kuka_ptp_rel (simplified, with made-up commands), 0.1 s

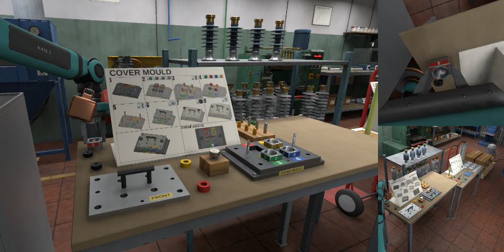R joints -20 14 94 -9 83 143, 716 197 33, -14 -22 -97, 85 -52 -1, 46. Base. Camera 320 -503 315, 76 58 -30, 61 -79 1

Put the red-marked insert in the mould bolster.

PTP_REL {A1 -0.09, A2 -0.23, A3 -0.11, A4 -0.38, A5 0.24, A6 0.18}
GRIP(35.9)
